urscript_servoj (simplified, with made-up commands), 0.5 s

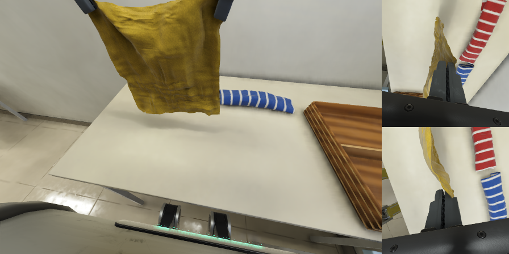R joints 151 16 -117 88 -32 74 -30, 393 1 361, 15 25 -96, 99 -6 14, 2. L joints 150 53 -118 93 -47 95 -51, 401 244 362, 13 -26 -96, 99 0 13, 2. Torso joints 333. Base. Head 9 51. Camera 115 11 400, 62 9 -78, 15 -99 0
right: servoj([2.6377, 0.2825, -2.0488, 1.5389, -0.5603, 1.2954, -0.5229])
right: rq_move(251)
left: servoj([2.6217, 0.9223, -2.0600, 1.6259, -0.8250, 1.6574, -0.8955])
left: rq_move(251)
set_torso([0.333])
set_base([0.000, 0.000, 0.0000])
set_head([0.1486, 0.8949])

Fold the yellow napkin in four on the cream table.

right: servoj([2.6504, 0.2962, -2.0464, 1.5959, -0.5643, 1.2650, -0.4954])
right: rq_move(255)
left: servoj([2.6383, 0.9608, -2.0578, 1.6866, -0.8308, 1.6542, -0.8673])
left: rq_move(255)
